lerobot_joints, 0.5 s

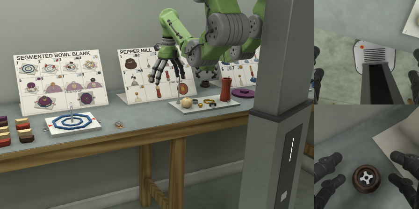R joints 24 11 23 50 -14 -53 144, 609 -525 66, 45 -56 -70, -78 -62 0, 67, tips 18 -42 147, 18 41 147, -18 41 147, -18 -41 147. L joints -24 -41 84 69 122 146 -130, 384 63 198, 0 0 -100, -10 -100 0, 126, tips 18 74 147, 18 -74 147, -18 -74 147, -18 74 147. Torso joints 820. Base. Camera -604 1134 603, 66 -67 -34, -71 -70 2
{"right_j1.pos": 24.1, "right_j2.pos": 10.6, "right_j3.pos": 23.4, "right_j4.pos": 50.3, "right_j5.pos": -13.8, "right_j6.pos": -52.7, "right_j7.pos": 144.0, "right_grip.pos": 53, "right_thumb_x.pos": 18.4, "right_thumb_y.pos": -41.5, "right_thumb_z.pos": 146.7, "right_index_x.pos": 18.4, "right_index_y.pos": 41.1, "right_index_z.pos": 146.6, "right_middle_x.pos": -18.4, "right_middle_y.pos": 41.2, "right_middle_z.pos": 146.6, "right_ring_x.pos": -18.4, "right_ring_y.pos": -41.2, "right_ring_z.pos": 146.6, "left_j1.pos": -23.7, "left_j2.pos": -40.5, "left_j3.pos": 83.9, "left_j4.pos": 68.7, "left_j5.pos": 121.8, "left_j6.pos": 145.8, "left_j7.pos": -130.2, "left_grip.pos": 100, "left_thumb_x.pos": 18.4, "left_thumb_y.pos": 74.0, "left_thumb_z.pos": 146.6, "left_index_x.pos": 18.4, "left_index_y.pos": -74.1, "left_index_z.pos": 146.5, "left_middle_x.pos": -18.4, "left_middle_y.pos": -74.1, "left_middle_z.pos": 146.5, "left_ring_x.pos": -18.4, "left_ring_y.pos": 74.1, "left_ring_z.pos": 146.5, "t1.pos": 820.0, "forward.pos": 0.0, "left.pos": 0.0, "turn_left.pos": 0.0}

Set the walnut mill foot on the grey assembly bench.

{"right_j1.pos": 24.2, "right_j2.pos": 14.4, "right_j3.pos": 19.7, "right_j4.pos": 46.3, "right_j5.pos": -16.9, "right_j6.pos": -48.5, "right_j7.pos": 145.3, "right_grip.pos": 53, "right_thumb_x.pos": 18.4, "right_thumb_y.pos": -41.4, "right_thumb_z.pos": 146.7, "right_index_x.pos": 18.4, "right_index_y.pos": 42.0, "right_index_z.pos": 146.8, "right_middle_x.pos": -18.4, "right_middle_y.pos": 42.0, "right_middle_z.pos": 146.8, "right_ring_x.pos": -18.4, "right_ring_y.pos": -42.0, "right_ring_z.pos": 146.8, "left_j1.pos": -23.7, "left_j2.pos": -40.4, "left_j3.pos": 83.8, "left_j4.pos": 68.6, "left_j5.pos": 121.8, "left_j6.pos": 145.8, "left_j7.pos": -130.3, "left_grip.pos": 100, "left_thumb_x.pos": 18.4, "left_thumb_y.pos": 74.0, "left_thumb_z.pos": 146.6, "left_index_x.pos": 18.4, "left_index_y.pos": -74.1, "left_index_z.pos": 146.5, "left_middle_x.pos": -18.4, "left_middle_y.pos": -74.1, "left_middle_z.pos": 146.5, "left_ring_x.pos": -18.4, "left_ring_y.pos": 74.1, "left_ring_z.pos": 146.5, "t1.pos": 820.0, "forward.pos": 0.2, "left.pos": 0.0, "turn_left.pos": 0.0}
